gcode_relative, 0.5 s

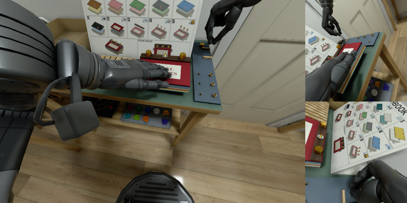R 670 -173 880, 0 0 -100, 62 78 0, 0, tips 15 40 124, 23 50 125, 6 49 124, -10 41 60, -21 41 54. L 453 55 832, 9 -8 -99, -67 73 -12, 30, tips 56 -104 75, 27 -143 96, 4 -153 102, -18 -145 98, -40 -123 85. Base. Head 4 33. Camera 289 5 1067, 54 6 -84, 6 -100 -3

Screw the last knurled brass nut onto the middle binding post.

T1 G91 G1 X61.8 Y-3.8 Z-5.9 A0.2 B0.2 C10.9 S25.1
T1 M100 (thumb) -0.2 -15.1 1.4
T1 M100 (index) 0.4 18.4 1.0
T1 M100 (middle) 0.3 18.9 0.8
T1 M100 (ring) -0.3 0.1 4.5
T1 M100 (little) -0.3 -1.0 3.9
T2 G91 G1 X0.6 Y-0.1 Z-0.1 A0.0 B0.0 C0.0 S14.7
T2 M100 (middle) 0.5 0.2 -0.2
